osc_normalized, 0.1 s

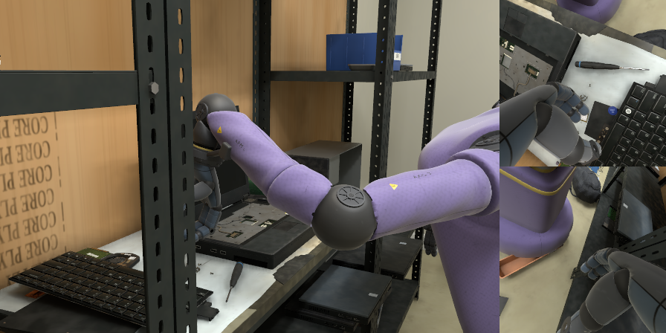R 281 -396 567, -11 -36 -93, 29 88 -37, 83, tips 17 -11 104, 26 92 107, 7 92 107. L 599 510 836, 35 66 -66, 10 68 73, 41, tips 17 -12 106, 26 -69 106, 7 -69 106. Camera 118 1137 1100, 48 -86 -20, -87 -49 0

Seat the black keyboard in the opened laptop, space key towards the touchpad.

[0.001, 0.001, -0.024, -0.002, -0.004, 0.004, -1.00, 0.000, 0.000, 0.000, 0.000, 0.000, 0.000, 0.000, 0.000, 0.000, 0.000, 0.000, 0.000, 0.000, 0.000, 0.000, 0.02, 0.000, 0.000, 0.000, 0.000, 0.000, 0.000, 0.000, 0.000, 0.000]
